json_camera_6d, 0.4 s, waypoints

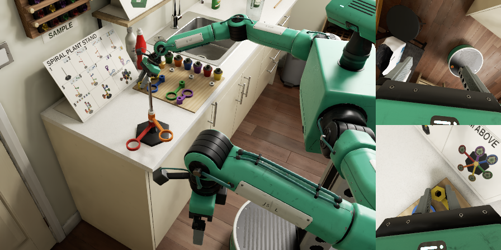R -234 -206 1583, -53 78 34, -50 -60 62, 31. L 33 204 723, -2 72 69, 18 -67 72, 110. Base. Camera 979, 3 -73 -69
{"right": {"position": [-0.234, -0.206, 1.583], "rotation": [-0.686, -0.157, -0.710, -0.502, -0.605, 0.618], "gripper": 0.031}, "left": {"position": [0.033, 0.204, 0.723], "rotation": [-0.984, -0.140, 0.114, 0.179, -0.674, 0.716], "gripper": 0.110}, "base": [0.000, 0.000, 0.000]}

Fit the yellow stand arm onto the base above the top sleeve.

{"right": {"position": [-0.233, -0.211, 1.577], "rotation": [-0.687, -0.156, -0.710, -0.502, -0.605, 0.618], "gripper": 0.017}, "left": {"position": [0.033, 0.204, 0.723], "rotation": [-0.984, -0.141, 0.113, 0.179, -0.674, 0.717], "gripper": 0.110}, "base": [0.000, 0.000, 0.000]}
